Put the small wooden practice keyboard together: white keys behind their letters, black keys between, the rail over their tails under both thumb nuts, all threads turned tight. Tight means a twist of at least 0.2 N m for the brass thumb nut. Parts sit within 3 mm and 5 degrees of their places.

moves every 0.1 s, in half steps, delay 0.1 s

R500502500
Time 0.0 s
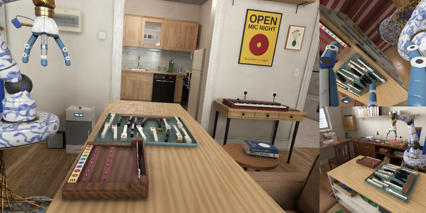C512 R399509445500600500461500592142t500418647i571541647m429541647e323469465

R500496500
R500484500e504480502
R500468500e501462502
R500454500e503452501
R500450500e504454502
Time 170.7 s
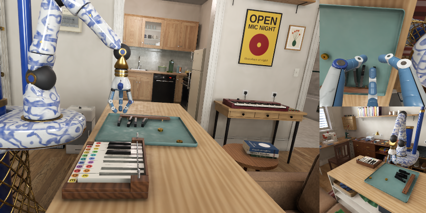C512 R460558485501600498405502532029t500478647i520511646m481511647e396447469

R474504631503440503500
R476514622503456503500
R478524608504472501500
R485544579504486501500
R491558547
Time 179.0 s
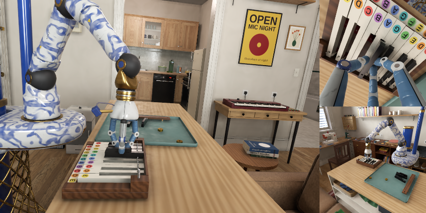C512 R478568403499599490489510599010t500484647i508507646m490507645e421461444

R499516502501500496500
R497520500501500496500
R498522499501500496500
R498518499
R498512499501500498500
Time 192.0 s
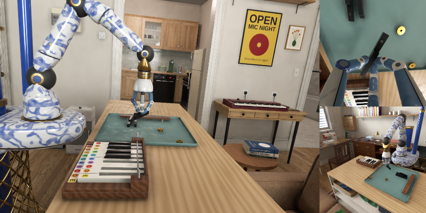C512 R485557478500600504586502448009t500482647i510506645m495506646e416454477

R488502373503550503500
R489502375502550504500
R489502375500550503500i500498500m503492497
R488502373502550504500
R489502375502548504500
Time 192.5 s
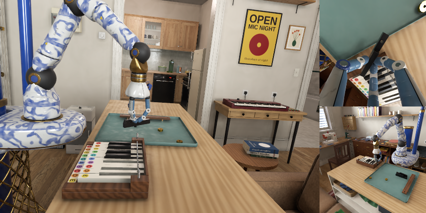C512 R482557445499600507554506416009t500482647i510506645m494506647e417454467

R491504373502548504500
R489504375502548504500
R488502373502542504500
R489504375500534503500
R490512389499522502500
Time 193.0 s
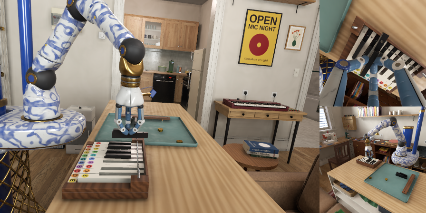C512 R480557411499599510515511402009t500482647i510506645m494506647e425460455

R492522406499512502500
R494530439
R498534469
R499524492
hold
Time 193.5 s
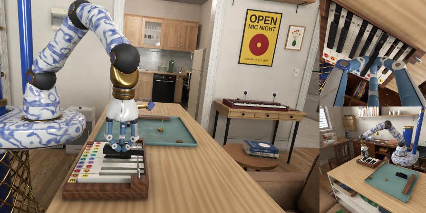C512 R479563393498599511507511401009t500482647i510506645m494506647e432469444

R499504502498500499500
hold
hold
R504502501497498500500
R504504501494498500500
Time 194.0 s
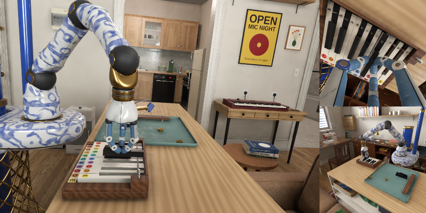C512 R479564393499600510507510401009t500482647i510506645m494506647e432469444

R503508503494498500500
R499510502
R500510500
R500512500
R500514500
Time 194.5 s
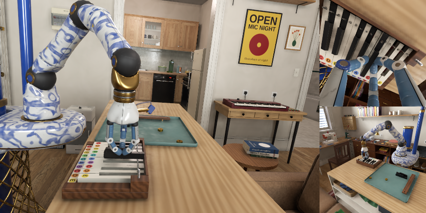C512 R479566394499600507508507401009t500482647i510506645m494506647e432469445

R500514500i500497499
R500514500
R500516500
R498516499
R497516500500500497500
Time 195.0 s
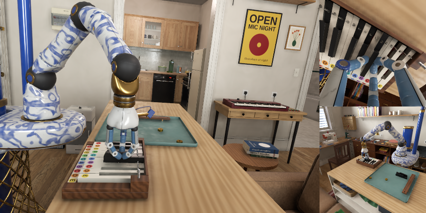C512 R479569393498600507508507401009t500482647i510506645m494506647e433470445

R499518502501500496500
R497520503502500494500
R499518502501500496500
hold
hold
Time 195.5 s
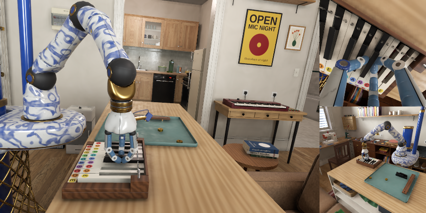C512 R479572394502600508509507401009t500482647i511506645m496505646e433470443

hold
Rt500504499i500498500m501496499
Rt500501500i500501500m500500501
Rt500499500i501501500m499500500
Rt500499500i502501500m498501500
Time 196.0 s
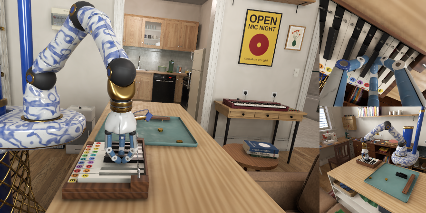C512 R479572393502600507509507401010t500481648i511506645m495506647e433470443

Rt500498499i503501500m497501499
Rt500497499i503501500
Rt500496499i503501500m496501500
Rt500497500
Rt500497500m498501500
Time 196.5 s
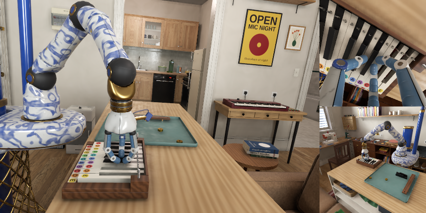C512 R479572393502600507509507401017t500478646i514508645m492508646e433470443

hold
Rt500497501
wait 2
R499486502t500494501i503502500m492503500
R499468504i504503501m491504500
R498450511t500496501m491503501
R498442524500496500500t500502500
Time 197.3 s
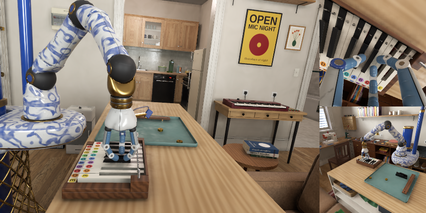C512 R479568394502600507509507401027t500473647i517509646m486510646e432469444

R496450557500482500500t500505500
R491468590498462499500t500505499m499500500
R491486606498432496500
R489496604498408496500
R491502596498396496500
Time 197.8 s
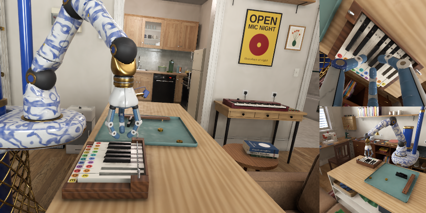C512 R477557411503600506536505407029t500477647i519511646m481511647e421458454

R492502586498394496500
R493502581498394496500
R492502580498396496500
R492502580497394497500
R493502581497394497500i501500500
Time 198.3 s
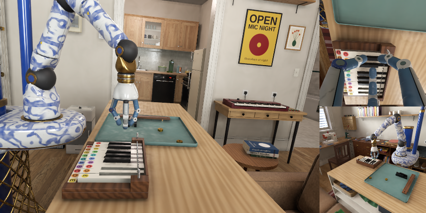C512 R474557434502600505597500476029t500477646i519511646m481511647e412452460

R493502581498396496500
R492502580500394497500
R493502579498394499500
R495504580497396497500
R495502580497396497500
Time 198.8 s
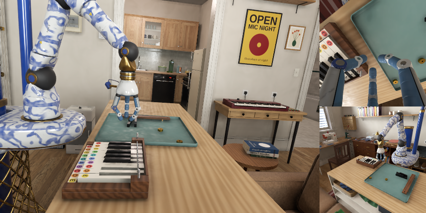C512 R472557455500600504574497567029t500477646i519511646m481511647e406450465

R492502580498396499500
R492502580498394499500
R492502580498394499500
R492502580498396499500
R493502579500396500500
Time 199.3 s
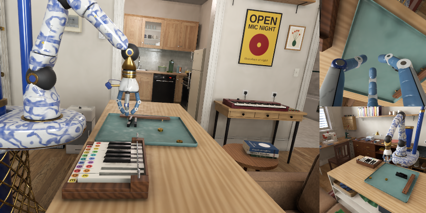C512 R470557476500600501487499599029t500477646i520511646m481511647e404449469

R493502579500396500500
R492502583498394499500
R493504591498394499500
R492506598500400500500
R491512606500422500500
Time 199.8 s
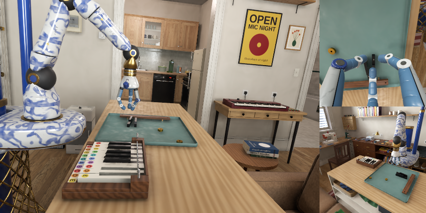C512 R468557499500600500411500545029t500477646i520511646m481511647e406450472

R489524601500446500500
R493544576500472500500
R497560543
R498560517
R497546503503500500500
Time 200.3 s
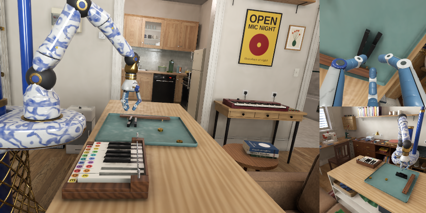C512 R466565520500600499400500503029t500477646i520511646m481511647e417454478

R497526500
hold
R500504500
hold
hold
R500508497
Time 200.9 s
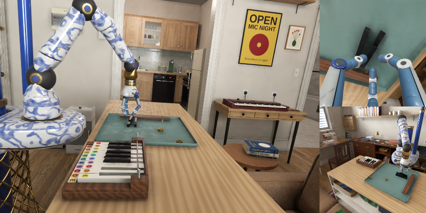C512 R465572521500600500400500503029t500477646i520511646m481511647e420456479

R501514496500502500500
R501524496
R500530497
R500526500
R500518500
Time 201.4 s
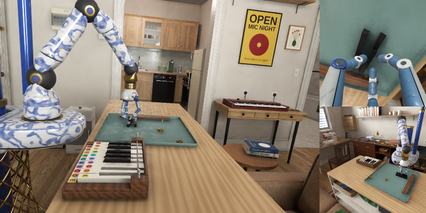C512 R465577520500600500400500504029t500477646i520511646m481511647e423458480

R500510500
hold
hold
Rt500502500i498499500m502498500
Rt500508500i493496500m507496500
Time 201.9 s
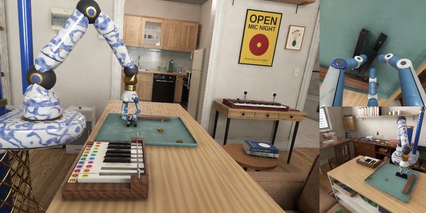C512 R465578520500600500400500504029t500477646i520511646m481511647e424459480

Rt500511500i490495500m510494500
Rt500502499i497498498m504498498
Rt500504497i494496496m507496496
Rt500504497m505496496
R503502500t500507498i496496499
